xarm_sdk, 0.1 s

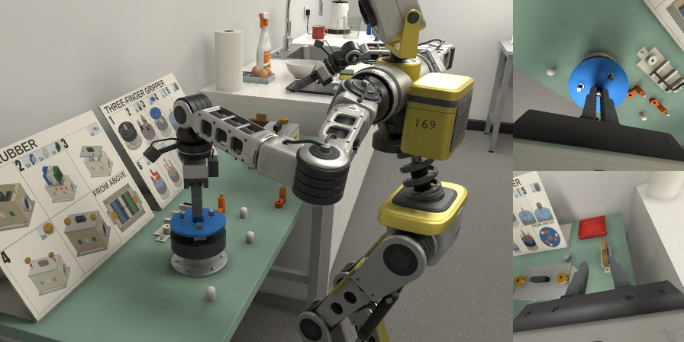R 471 -286 204, 75 32 -58, 39 -92 0, 37. L 260 488 127, 0 0 -100, 66 -75 0, 8. Base. Camera -350 1177 603, 51 -76 -39, -83 -56 1
right.set_servo_cartesian([470.9, -286.3, 204.5, -179.5, -54.8, 22.4])
right.set_gripper_position(289)
left.set_servo_cartesian([260.0, 487.8, 127.4, -179.9, 0.0, 41.2])
left.set_gripper_position(65)
base.move(0.0, 0.0, 0.0)

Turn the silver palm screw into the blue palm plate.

right.set_servo_cartesian([471.0, -286.3, 205.0, -179.6, -54.8, 22.5])
left.set_servo_cartesian([260.0, 487.7, 127.4, -179.9, 0.0, 14.7])
left.set_gripper_position(0)
base.move(-0.1, 0.0, 0.0)
